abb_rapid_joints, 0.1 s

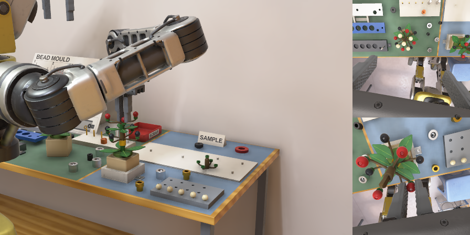R joints 112 19 -101 102 -71 82 66, 389 -21 182, 1 0 -100, 23 -97 0, 14. L joints 153 40 -124 76 132 -112 31, 400 280 442, 0 0 -100, 0 -100 0, 110. Torso joints 351. Base. Camera -400 -930 527, 71 65 -28, 67 -74 0
T_ROB_R: MoveAbsJ [111.7,18.9,-100.9,102.1,-70.9,82.4,66.5], vmax, fine, tool0;
T_ROB_R: g_MoveTo 13.8;
T_ROB_L: MoveAbsJ [153.4,39.7,-123.7,76.3,131.7,-112.5,30.5], vmax, fine, tool0;
T_ROB_L: g_MoveTo 110.0;
Set_torso [351.0];
Set_base [0.0,0.0,0.0];

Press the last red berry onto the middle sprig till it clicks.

T_ROB_R: MoveAbsJ [111.1,18.8,-101.4,101.9,-71.3,82.1,66.3], vmax, fine, tool0;
T_ROB_R: g_MoveTo 7.4;
T_ROB_L: MoveAbsJ [153.3,39.6,-123.7,76.1,131.7,-112.5,30.4], vmax, fine, tool0;
Set_base [0.1,0.1,0.0];
